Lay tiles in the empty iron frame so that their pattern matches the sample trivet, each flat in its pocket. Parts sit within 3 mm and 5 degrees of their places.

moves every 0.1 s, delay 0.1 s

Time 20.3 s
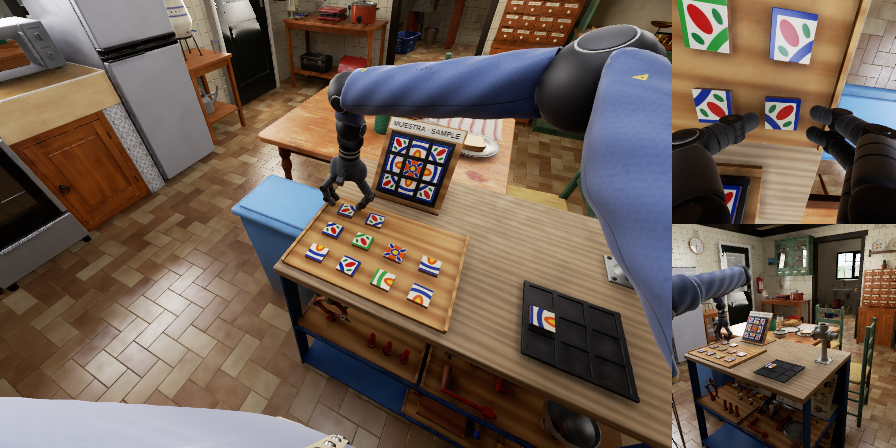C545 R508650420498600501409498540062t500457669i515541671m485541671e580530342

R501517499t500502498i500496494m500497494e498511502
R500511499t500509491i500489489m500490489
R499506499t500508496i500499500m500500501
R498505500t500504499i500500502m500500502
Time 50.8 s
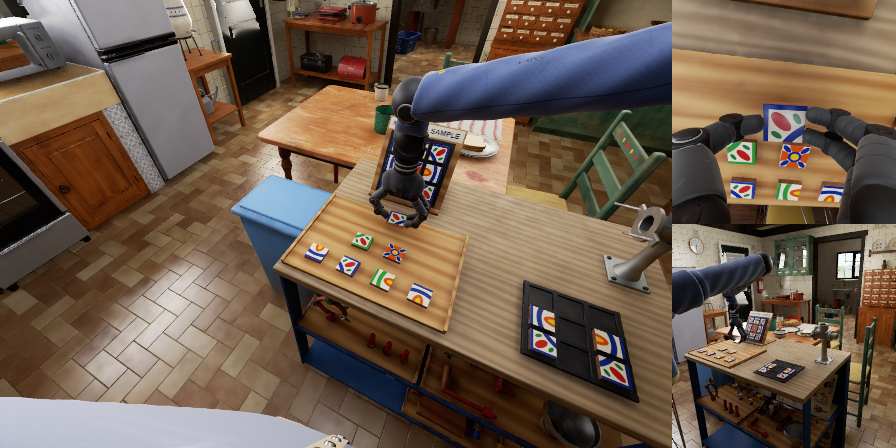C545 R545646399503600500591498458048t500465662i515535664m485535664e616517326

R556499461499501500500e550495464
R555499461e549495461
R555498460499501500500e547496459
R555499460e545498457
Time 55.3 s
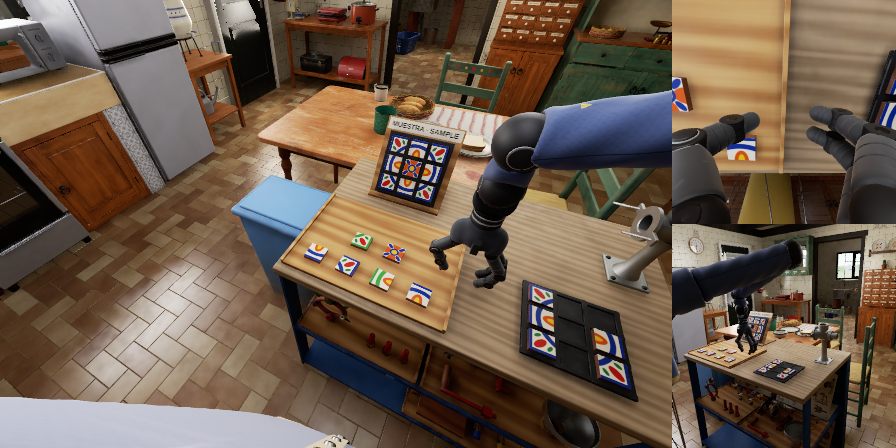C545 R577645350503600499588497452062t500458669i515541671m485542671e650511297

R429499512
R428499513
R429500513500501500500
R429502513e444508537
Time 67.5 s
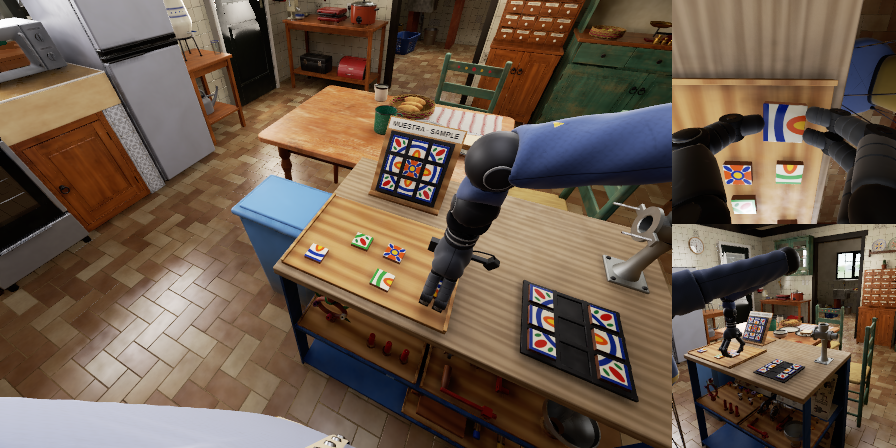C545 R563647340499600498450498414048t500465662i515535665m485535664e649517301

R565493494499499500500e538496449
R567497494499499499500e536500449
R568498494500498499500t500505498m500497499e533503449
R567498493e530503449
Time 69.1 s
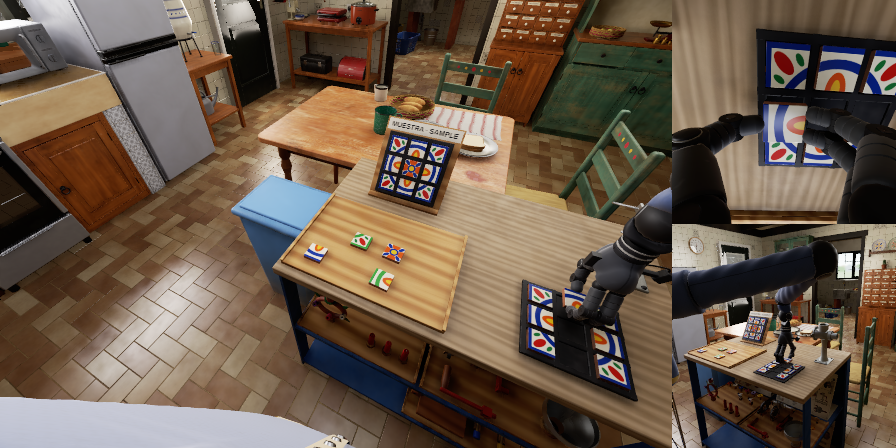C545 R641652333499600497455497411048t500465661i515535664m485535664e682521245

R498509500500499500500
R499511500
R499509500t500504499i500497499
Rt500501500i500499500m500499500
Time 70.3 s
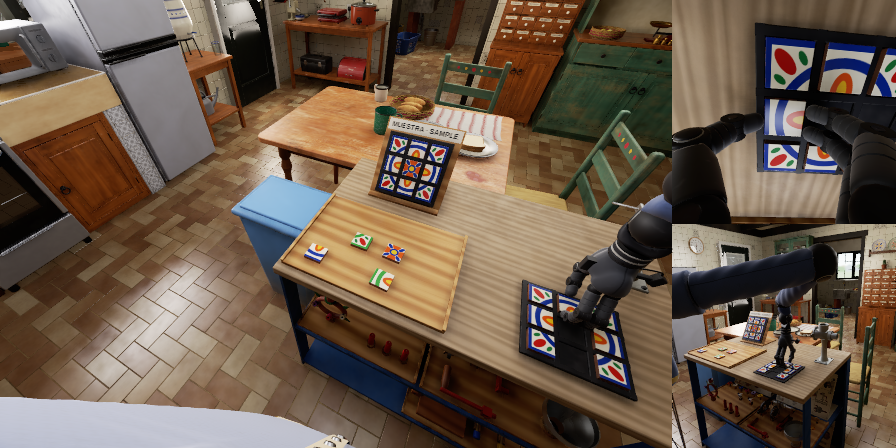C545 R642655333499600497456497410052t500462667i515537671m485537671e682523246

R497489499t500499499m500505502e499493498
R490482502t500499502i500502500m500502500
R480479507t500499502i500499498m500500498
R464481514t500497502i500499497
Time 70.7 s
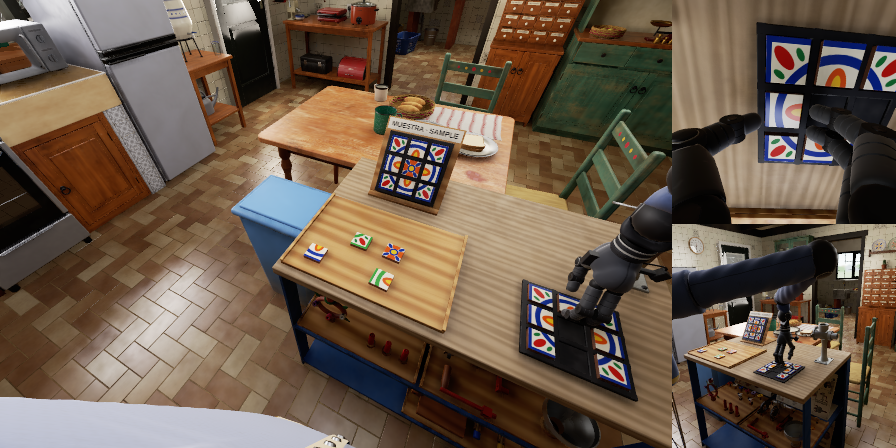C545 R639650334499600498455497411060t500460668i515542673m485541673e681520246

R450485520500501500500m500500498e485492536
R440490525i500501499e480493546
R435494527500501500500e476497552
R433497526500501500500e473499553
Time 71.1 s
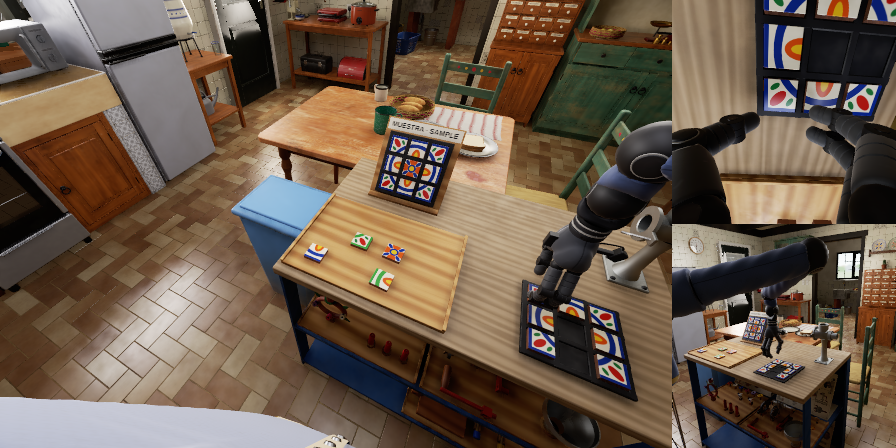C545 R618645343499600498455498411061t500457669i515541671m485541671e675516261

R432498527500502501500e470501553
R432499526e468504552
R431499527500501501500e463503553
R432498527501501500500
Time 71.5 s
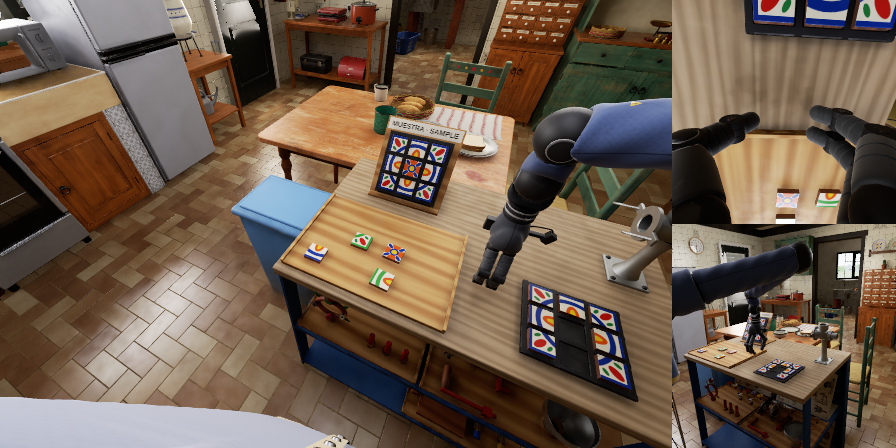C545 R590645354499600497453497412062t500457669i515541671m485541670e662515284

R432498528501501500500
R432501527501501501500e457507546
R433502527501502501500
R440502524
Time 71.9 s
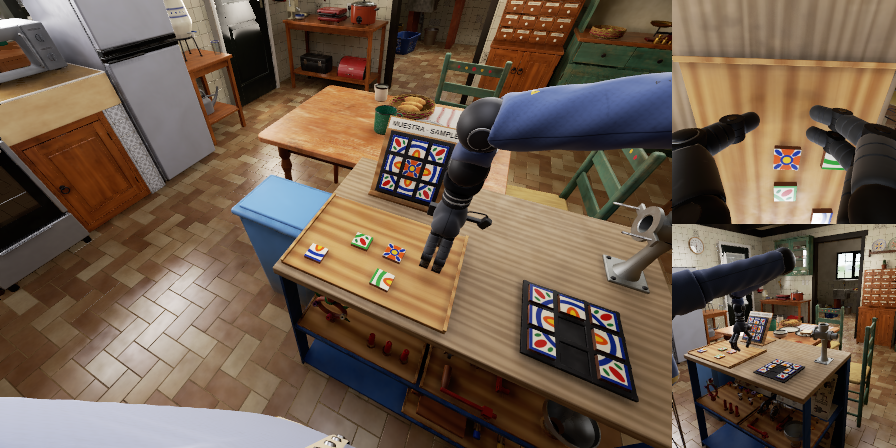C545 R561645367499600497451497413062t500457669i515541671m485541670e643516306

R447503520500501500500
R463503514
R477502508e484504512
R490501503e495502504
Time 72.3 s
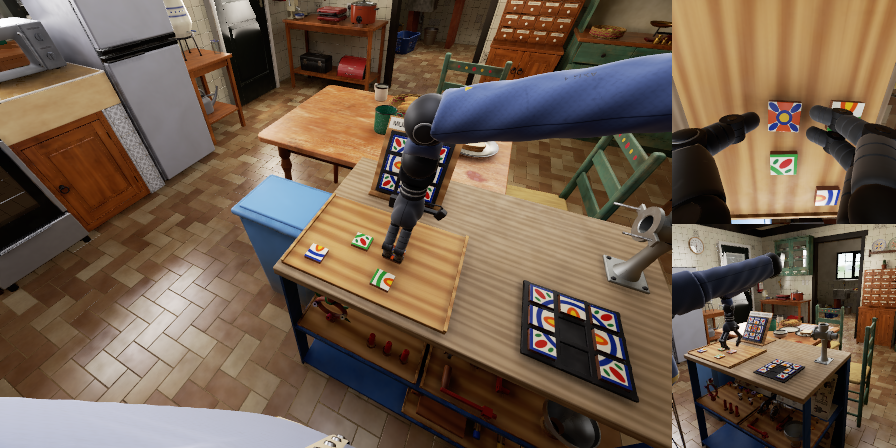C545 R542647374499600497450497414062t500457669i515541671m485541670e627520320

Re500503501
hold
hold
hold
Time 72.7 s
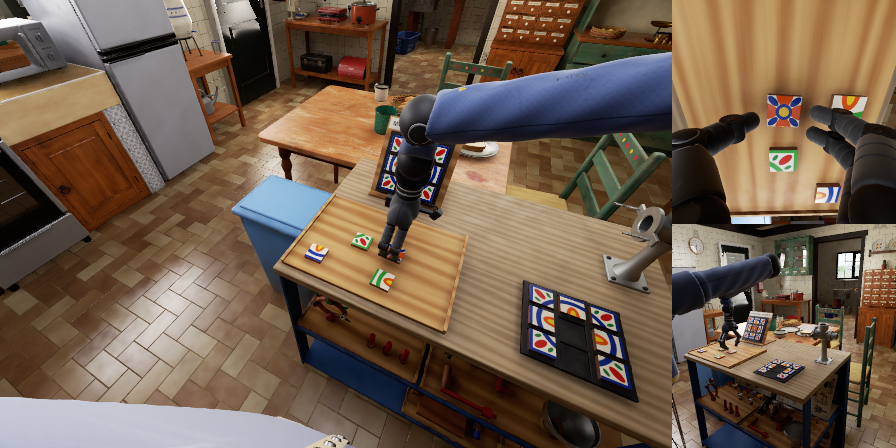C545 R541647375499600497450497414062t500457669i515541671m485541670e624520322

hold
R499500499
hold
hold
R499499499
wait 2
R499508499
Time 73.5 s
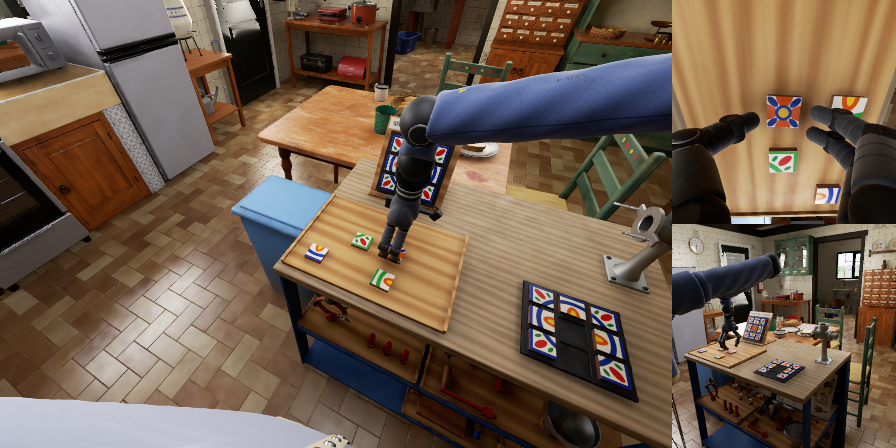C545 R541647375499600497450497414062t500457669i515541671m485541670e625520322

R499518499
R499521499
R499517500t500502498i500496494m500496494e500512503
R499510499t500509491i500489489m500490489e501506501
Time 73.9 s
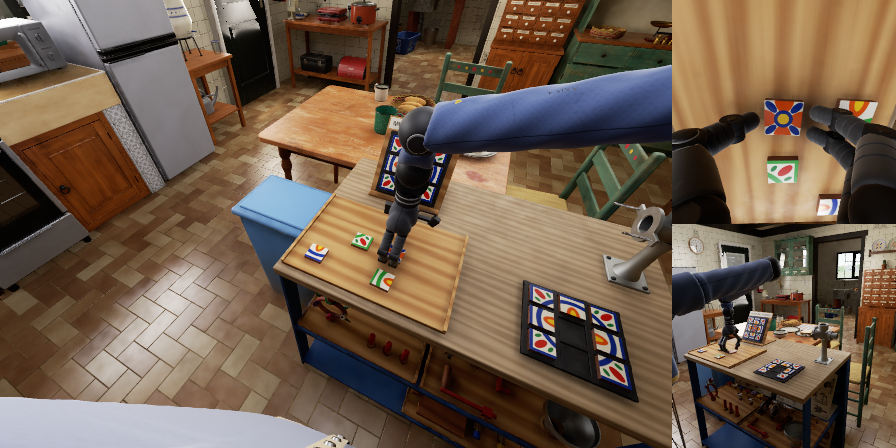C545 R541654375499600497450497414062t500457669i515541671m485541670e625525323

R499506498t500508496i500499500m500499500
R499506499t500504499i500500502m500500502
R499504499t500500502
Ri500498500m500497499
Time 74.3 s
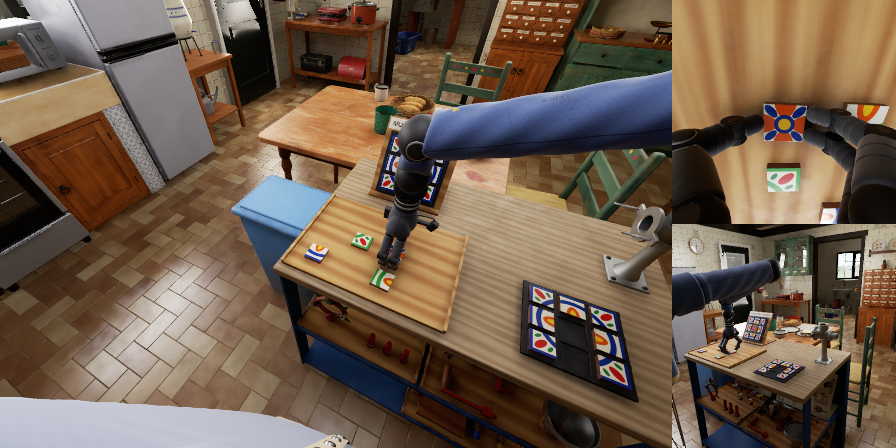C545 R541656375499600498449498414051t500464663i515537667m485537667e624526323

Rt500502500m500498499
Rt500503499i500497498m500498498
Rt500504499m500498499
Rt500504499i500497499m500497499
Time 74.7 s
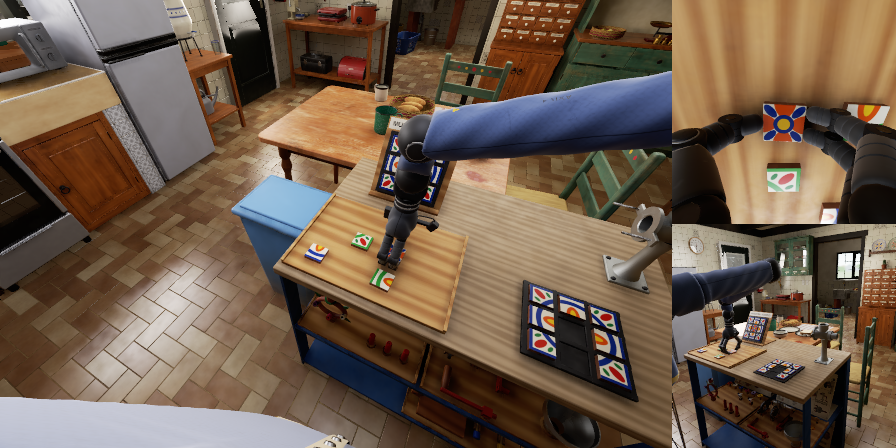C545 R541656375499600498449498414050t500463663i515536666m485535666e624526324

Rt500505499i500497499m500496499
R498501499
R498495499i500497499m500496499
R500487498i500497498m500496498
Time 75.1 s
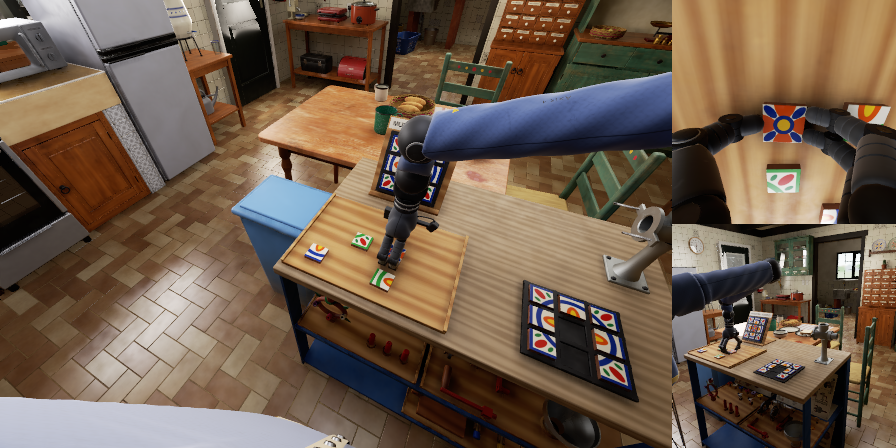C545 R541657375499600498450498414048t500464662i515535665m485535665e624526324

R507479494
R516476489t500505498
R530478480e530485475
R542482472500499500500e540486466
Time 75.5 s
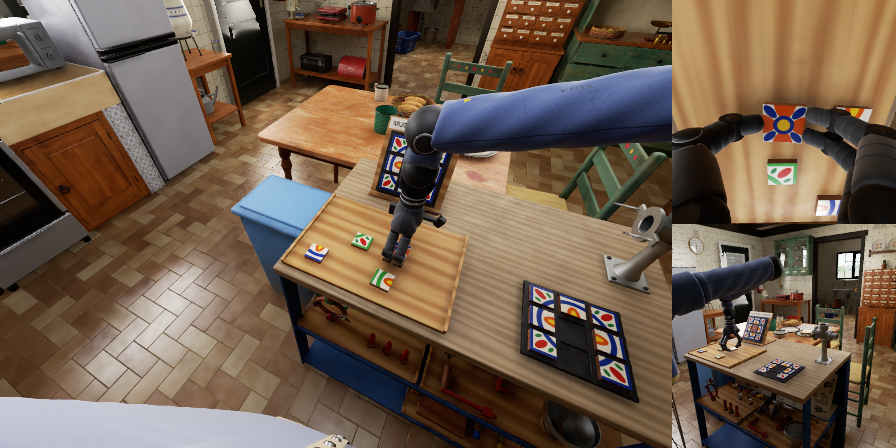C545 R545650372499600498450498414048t500464663i515535664m485534664e629522319

R552489466e547490459
R558493463e550494453
R560497462499499500500t500505498m500496498e548497450
R559498462e546499447
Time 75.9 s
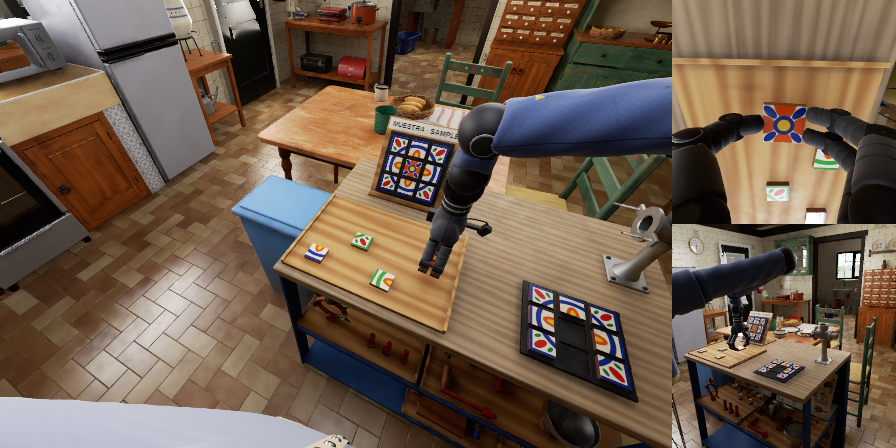C545 R566645359499600499450498413048t500464662i515535664m485535664e647516302

R560498462499499499500e545501444
R560499461499499499500e541502442
R560499461e539502438
R560499461499499500500e535504436
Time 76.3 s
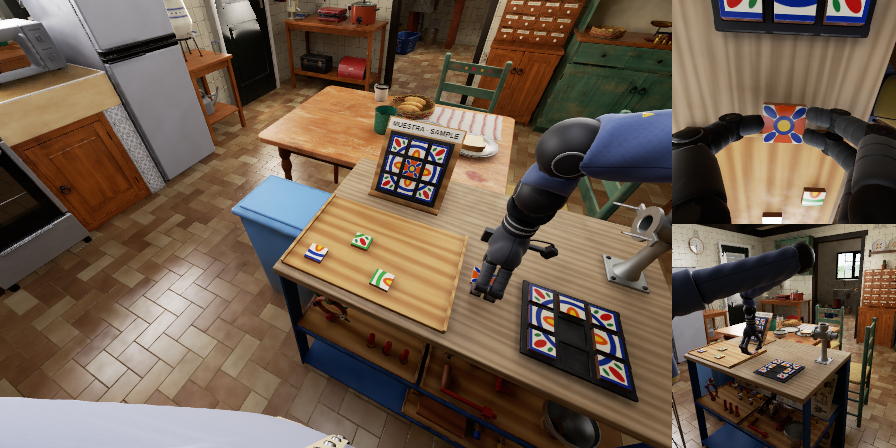C545 R592645342499600498452498412048t500465662i515535664m485535663e666516278

R559503462e532507436
R559506463500499499500e528511436
R554509466e522514443
R546511469499499499500e518514450
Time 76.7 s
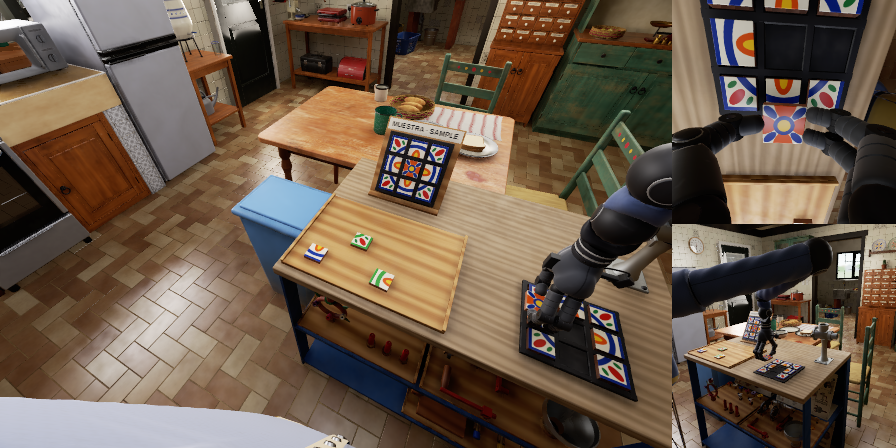C545 R617647326498600498453498412048t500464661i515535664m485535663e680519250

R532511479e511511467
R519509487
R507504495
Rt500505497i500496498
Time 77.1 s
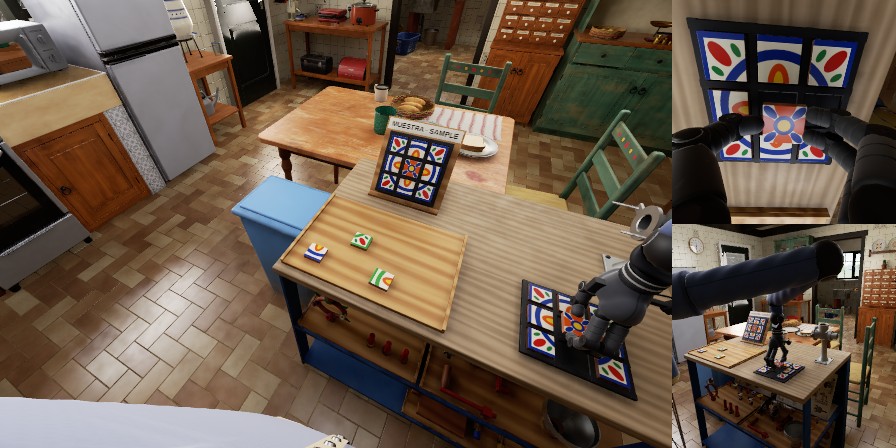C545 R632651317498600498454497411048t500464661i515535664m485535663e685523235

R499499500
hold
hold
R499502499
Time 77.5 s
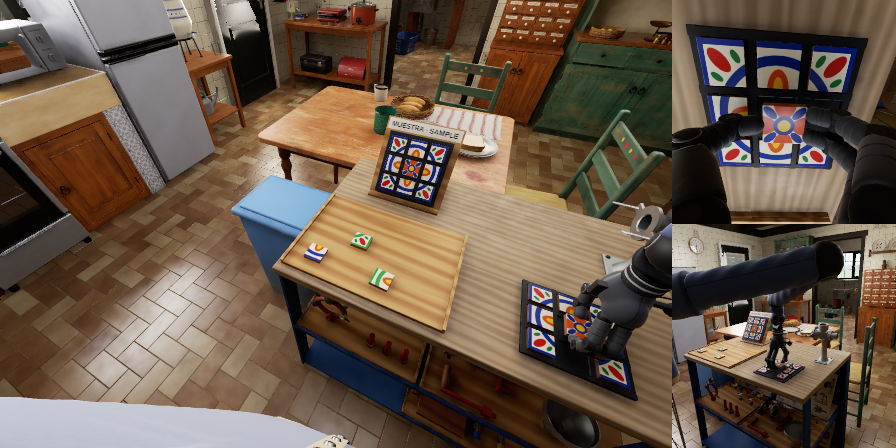C545 R633652316499600498454497411048t500465660i515535663m485535663e685523234

R499507499
R499510499
R498511500t500504499i500497499m500497498
Rt500501500i500499500m500499500
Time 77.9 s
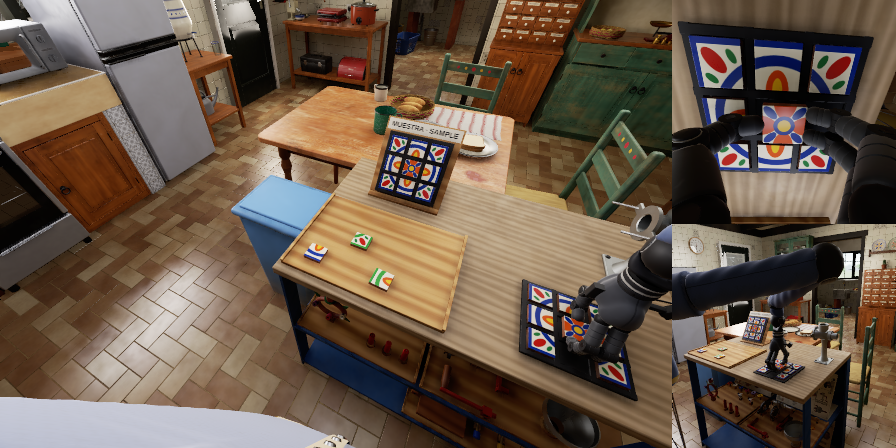C545 R633655316499600497454497411048t500465660i515535663m485535663e685525235

Rt500499501i500501501m500501501
R499498499t500498503i500502504m500502504
R499498500500499500500t500498504m500502504
R500496502502499499500m500501503
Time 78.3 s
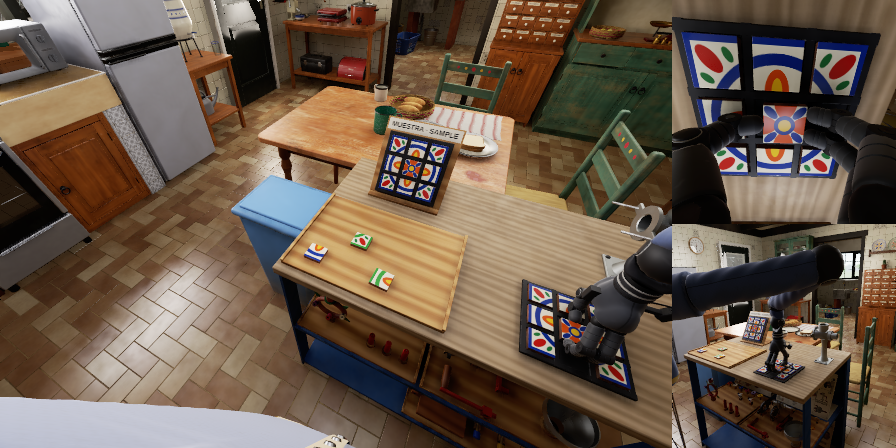C545 R633657316499600498454498411050t500464661i515536664m485536664e686526235

R501495504505500497500t500498502m500499500
R502495505505500497500
R501496504504500498500
R500497503503500499500
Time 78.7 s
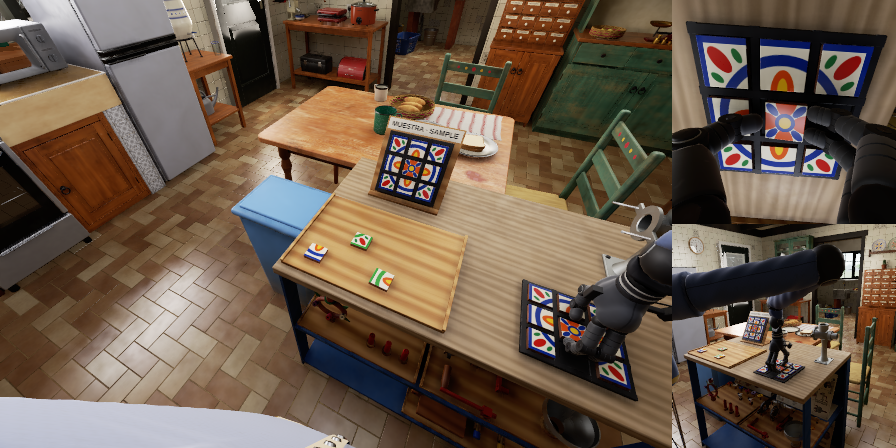C545 R634655317502600503455503411053t500462665i515538667m485538667e686526233

Rt500499501m500501500
Rm500501500
Rt500498501i500501500
Rt500497503i500504503m500504504
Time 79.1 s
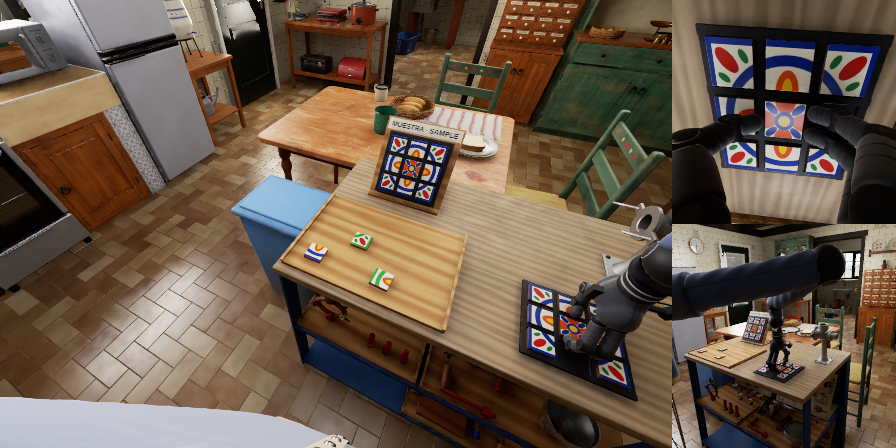C545 R634655318502600505455506411054t500461665i515538667m485538667e686526232

R499492500t500496504
R498485500i500503503m500502503e499492497
R491482503
R481483506
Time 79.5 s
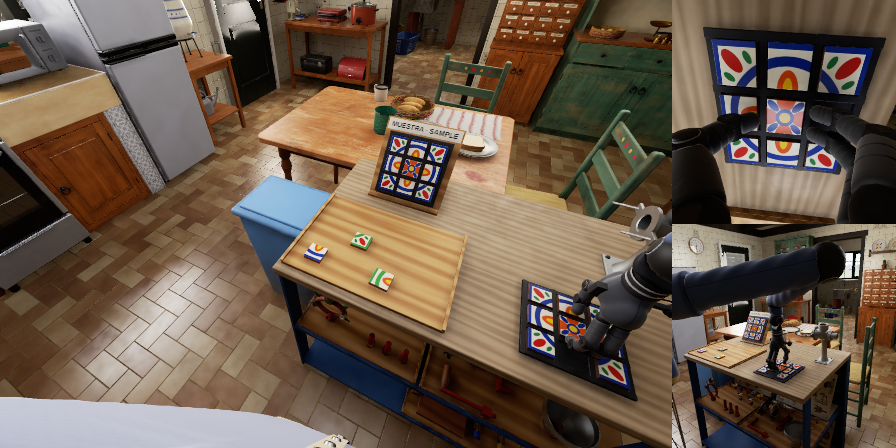C545 R634652318503600506455506411062t500458669i515542670m485541670e686524231

R466485512499500500500
R453486517e486487542
R443490521499500500500m500501500e481487554
R438494523e477490559
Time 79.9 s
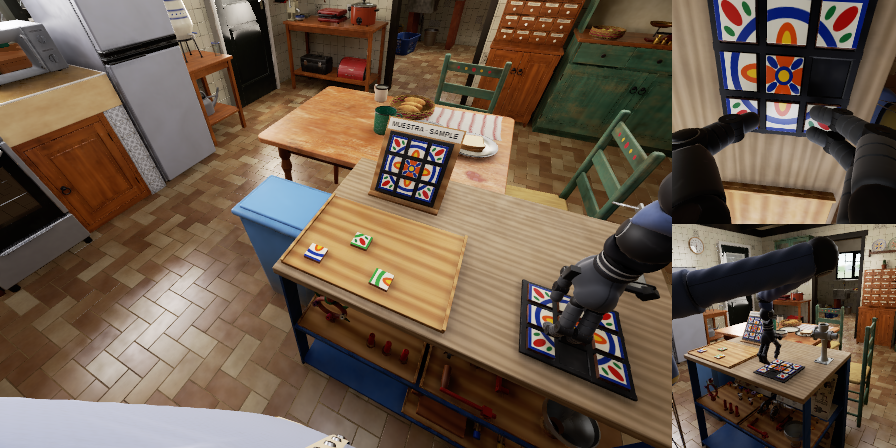C545 R618646324503600505455506411062t500457669i515542671m485541670e682519243

R435497524499500501500e473494562
R435499523e470498561
R435499523499500501500e467499560
R435499523499500501500e465500557
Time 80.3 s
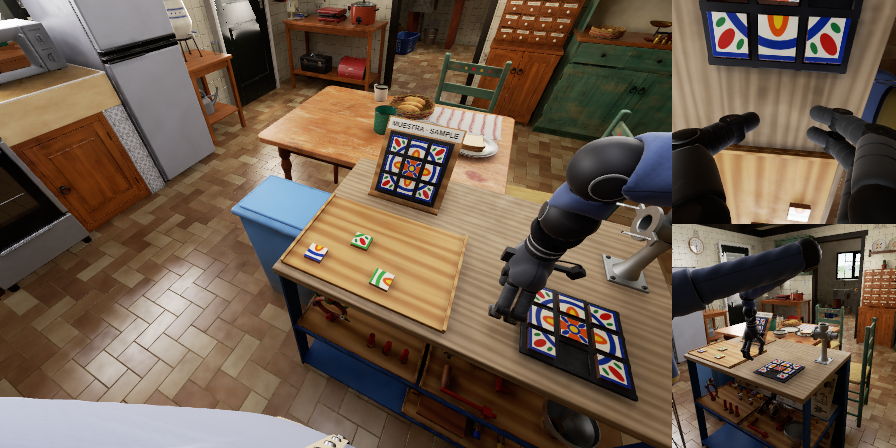C545 R595645333503600503454504411062t500457669i515542671m485542670e670515271

R435499524e462502555
R436499524499500501500e460503552
R436499523e458503549
R435499523e457504546
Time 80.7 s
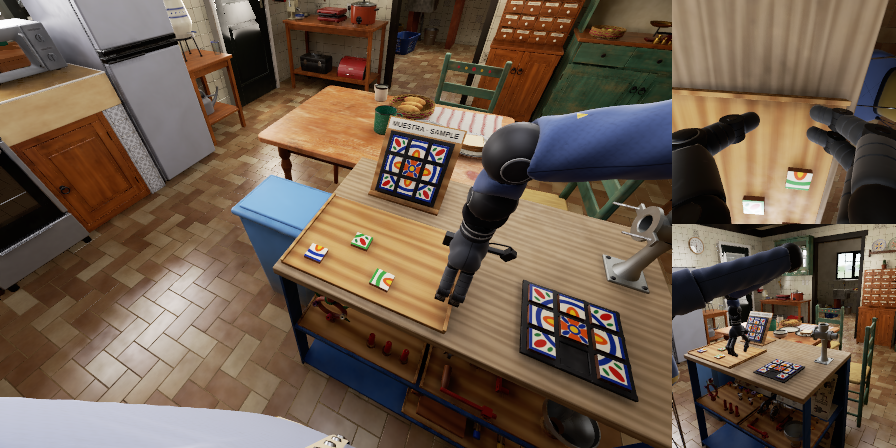C545 R565645345502600501454502411062t500457669i515542671m485542670e652514296

R435499523500500501500e454505543
R435499523499500502500e452506540
R436498523e450506537
R437498523500499501500e450506534
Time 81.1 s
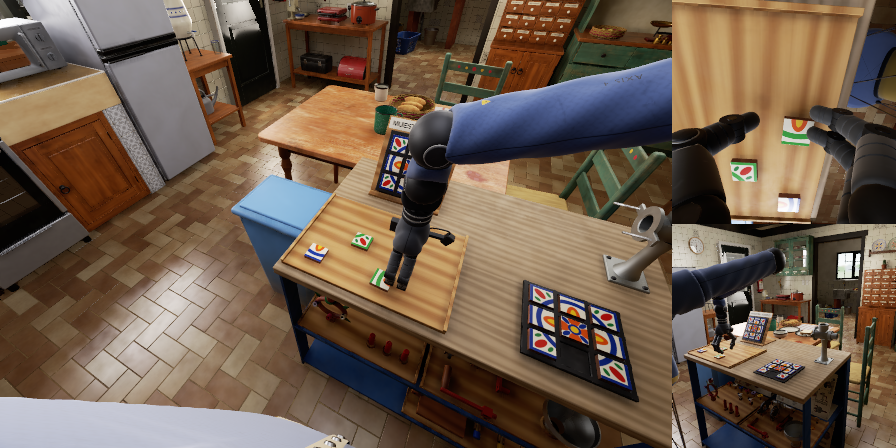C545 R538645355501600500454500411062t500457669i515542671m485542670e631515316

R436499523e448508532
R435500523500500501500e445510530
R436501523e445510527
R437502523500500501500e445511524
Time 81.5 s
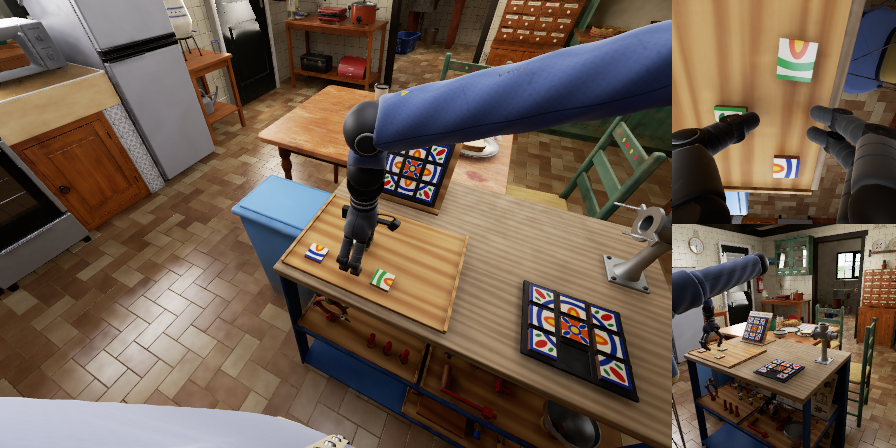C545 R511645365500600498454499411062t500457669i515542671m485542670e607517330

R443503521500500501500e449510519
R451504517500500501500
R465503512
R479502507
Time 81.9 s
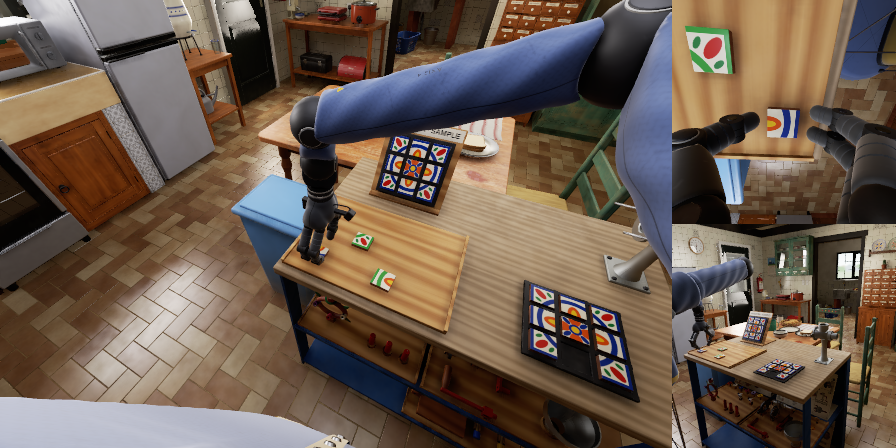C545 R489646374499600497454497411062t500457669i515542671m485542670e585521339

R491501503
hold
hold
hold
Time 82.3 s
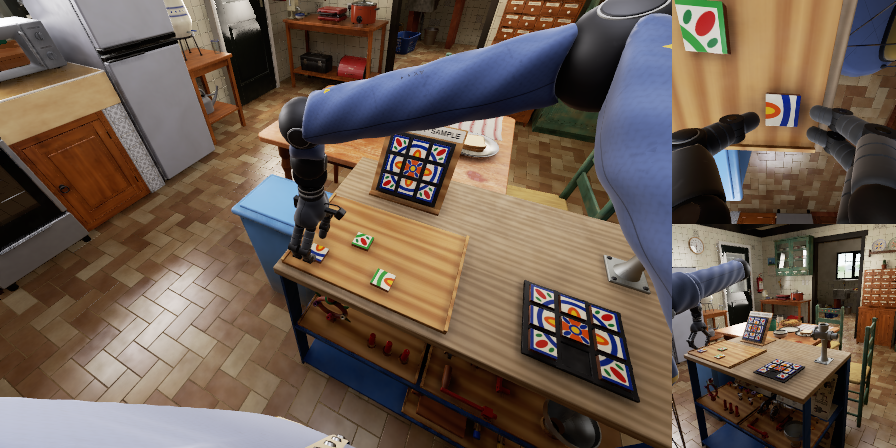C545 R485647376499600498454498411062t500457669i515542671m485542670e579522341

R500499499500500500500
hold
R500504500
R501513500
R502519499
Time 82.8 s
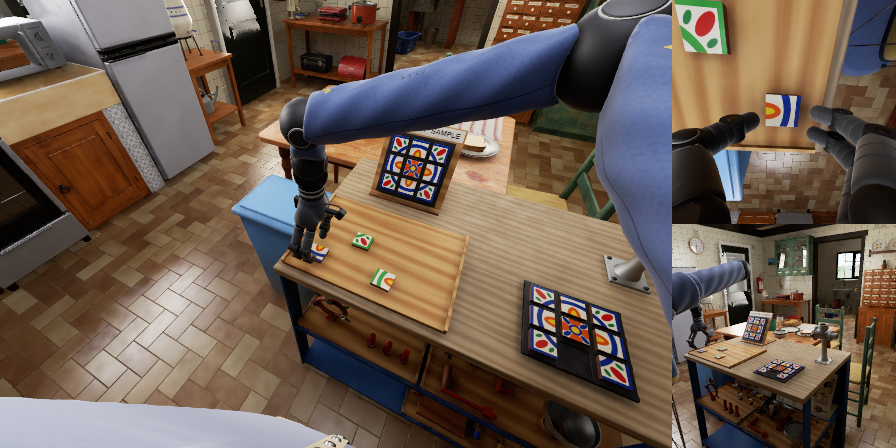C545 R485648376499600498454497411062t500457669i515542671m485542670e580523341

R501519499
R500514499t500505495i500492490m500491490
R499507499t500510491i500496497m500496497
R499507499t500505499i500499501m500499501
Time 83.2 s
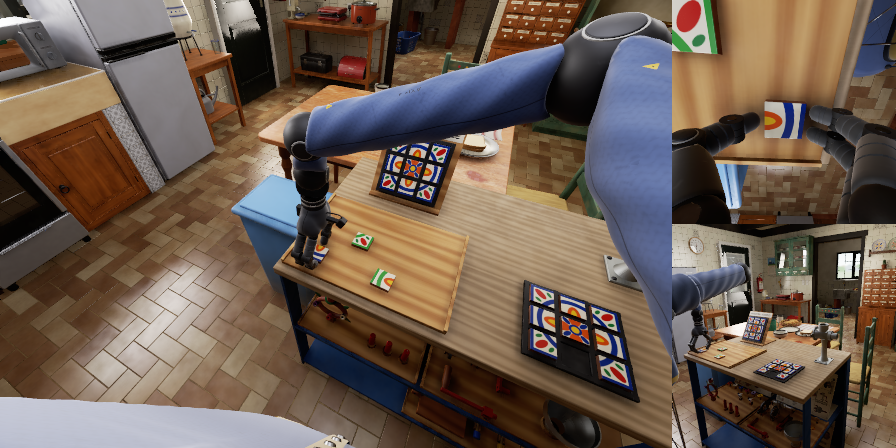C545 R486655376499600498454498411059t500458668i515539668m485539668e579527342

R499505499t500504500i500499502m500499502
R499504499t500503501i500496500m500496500
hold
Ri500496499m500496499
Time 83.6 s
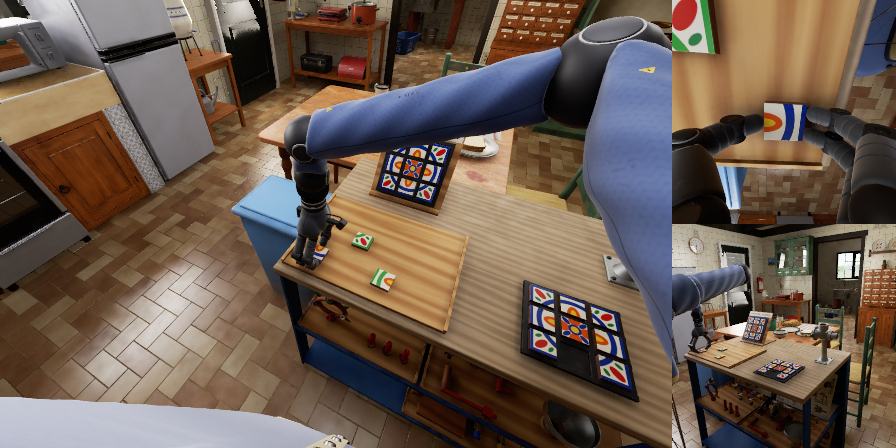C545 R486656376499600498454498411050t500464664i515536667m485536667e579528342

Rt500504498i500497498m500497498
hold
hold
hold
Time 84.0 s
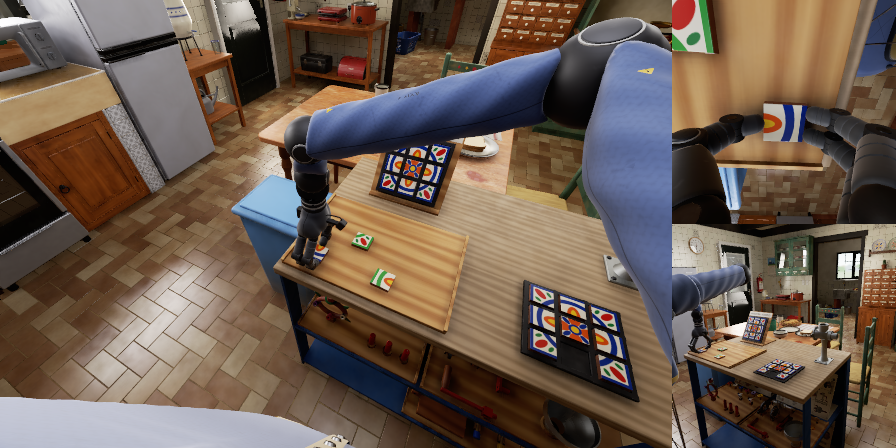C545 R486656376499600498454498411048t500465662i515535665m485535665e579529342

R499495499
R500488498
R507480496t500504499i500496499m500496499
R516476491e519481492
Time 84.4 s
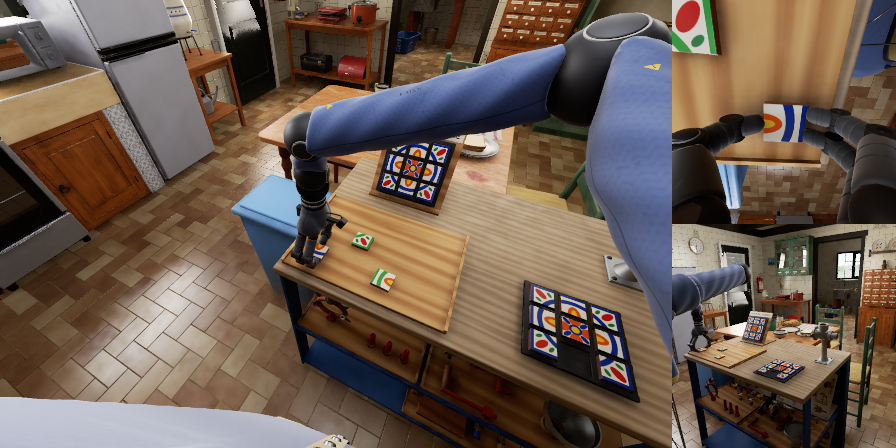C545 R486653375499600498454498411048t500465662i515536665m485535665e580527341

R530478483
R542483477m500496498
R553488472t500505498i500496498
R558493469e557493477
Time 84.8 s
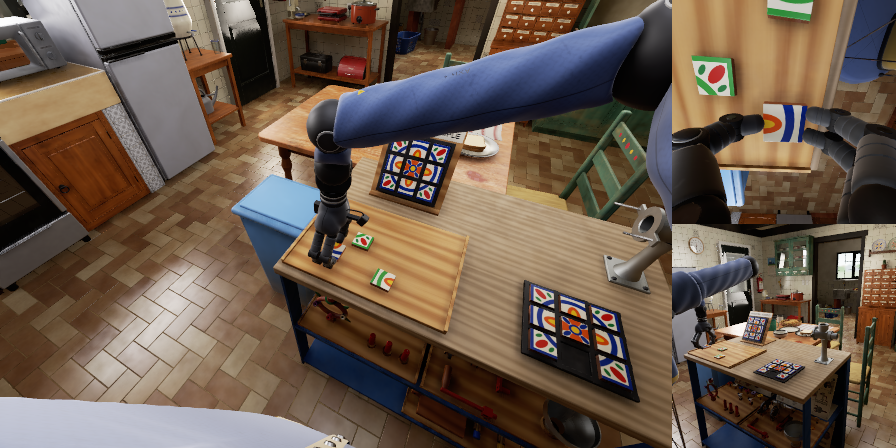C545 R501645368499600499454498411048t500464662i515535665m485535664e593520337

R559497469e557494474
R559498469e556495471
R558499469e556497468
R558499469e554498465
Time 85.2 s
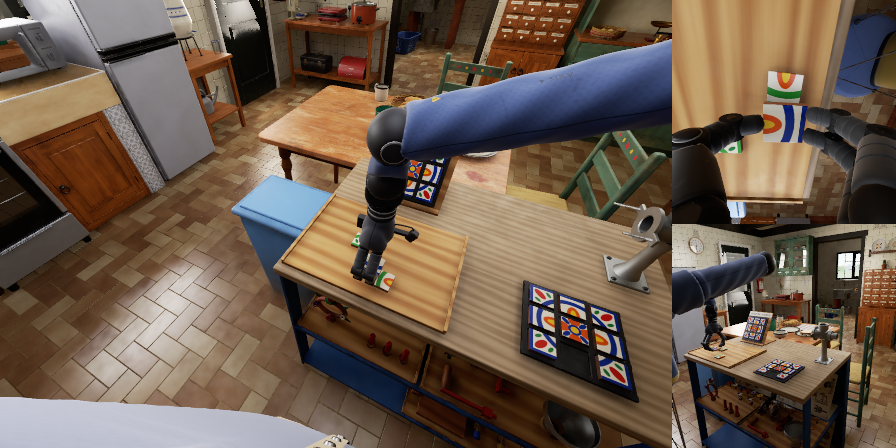C545 R522645356498600499454498411048t500465662i515535664m485535664e617517325

R558500468e553499462
R559499468e552500458
R558498470e550500455
R559499469e550499450
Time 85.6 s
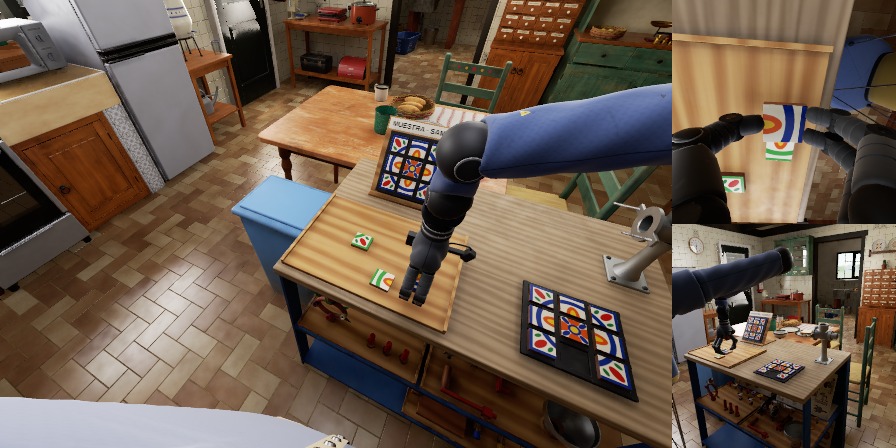C545 R551645341498600499454498411048t500465662i515535664m485535664e640516309

R558499469e548500447
R558499469e545501444
R558499469e543503440
R559499469e541504436
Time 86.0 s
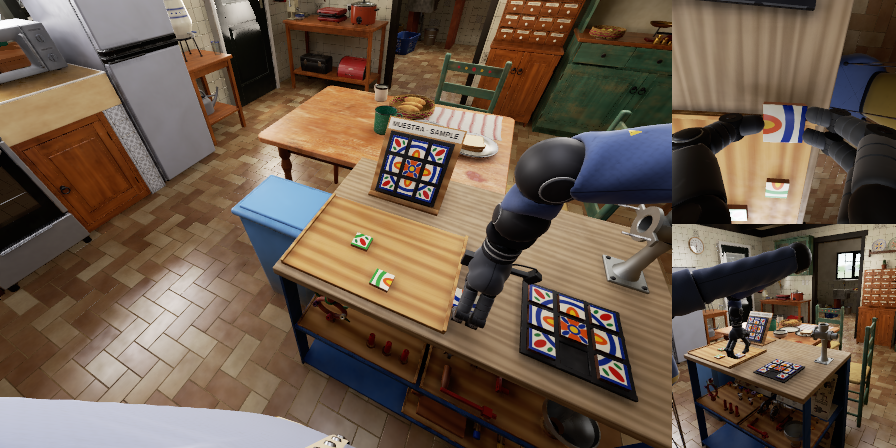C545 R576645328498600498454498411048t500465662i515535664m485535664e661516286

R559498469e537504433
R558499468e533508432
R558502468e530511430
R557506470e526513431
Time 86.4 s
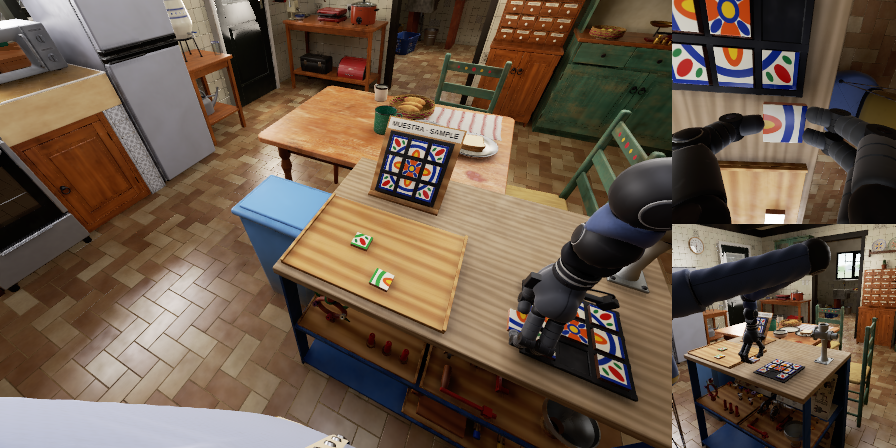C545 R601645314498600498454497411048t500465662i515535664m485535664e677517257

R552510472t500505497e519516440
R545512476e515518448
R532510483e509515464
R519508490e505510479
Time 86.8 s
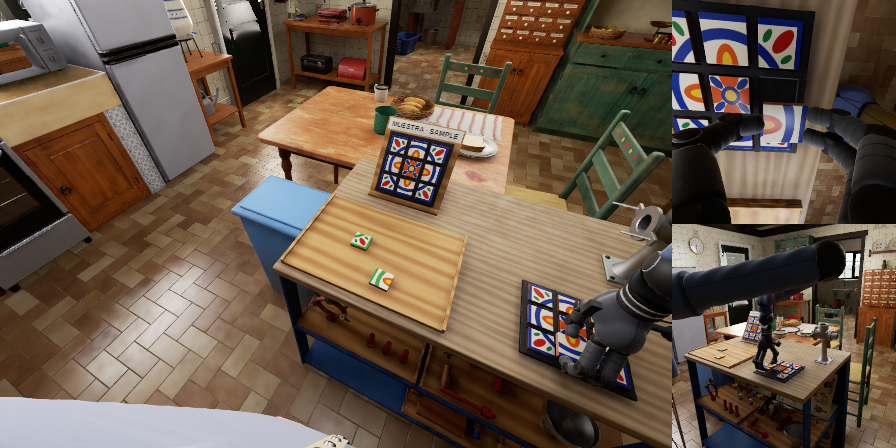C545 R622650303498600498454497411048t500465661i515535664m485535664e686524230

R507504496
R501501499
hold
hold
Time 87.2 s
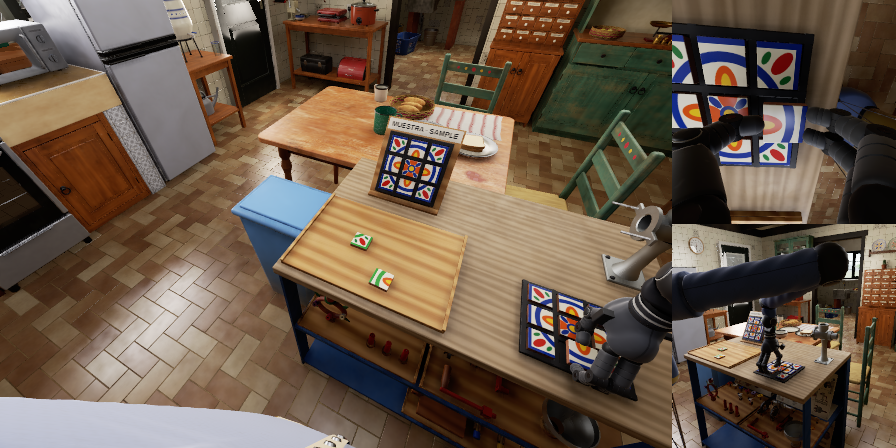C545 R625652302498600498454497411048t500465661i515535664m485535664e687526225

R499502499
R499507499
R499511500
R499511500t500503499i500497499m500497499
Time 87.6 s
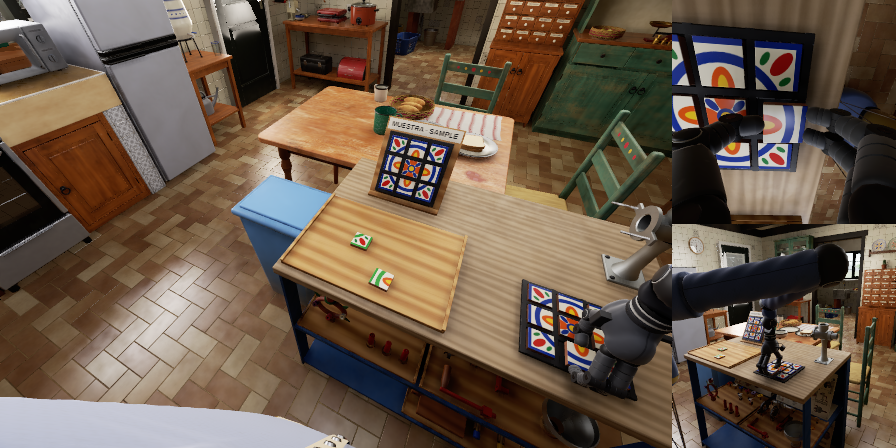C545 R625654302499600498454497411048t500465661i515535664m485535664e687527226

Rt500501500i500499500m500499500
Rt500499501i500501501m500501501
Rt500498504i500502504m500502504
R499498500
